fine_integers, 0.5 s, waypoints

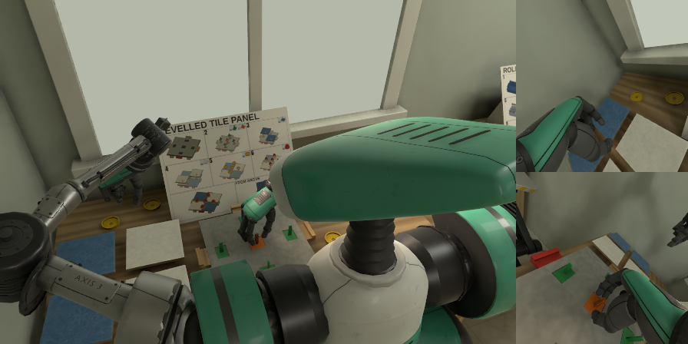R 421 35 69, -5 7 -100, -24 97 8, 26, tips 15 26 124, 24 68 125, 6 68 125, -10 40 66, -22 40 59. L 507 341 217, 1 1 -100, -47 -88 -1, 15, tips 15 -26 124, 15 -68 125, 6 -44 74, -10 -40 66, -21 -39 59. Base. Camera -228 250 798, 76 -25 -60, -32 -95 0
42114,3476,6912,3732,-30788,-1186,2621,1475,2646,12440,2371,6754,12532,644,6779,12494,-1011,4042,6566,-2150,3980,5867,50690,34052,21743,-30418,7524,-88,1487,1514,-2591,12410,1520,-6789,12501,623,-4366,7377,-979,-4019,6583,-2119,-3863,5921,0,0,0

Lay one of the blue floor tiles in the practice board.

42266,3649,11461,3692,-30641,-927,2620,1482,2653,12440,2373,6766,12545,646,6830,12497,-1016,4016,6574,-2150,3880,5967,50683,34077,21763,-30419,7524,-92,1499,1523,-2626,12412,1496,-6790,12493,616,-4384,7402,-986,-4016,6571,-2070,-3864,5913,2,0,-1
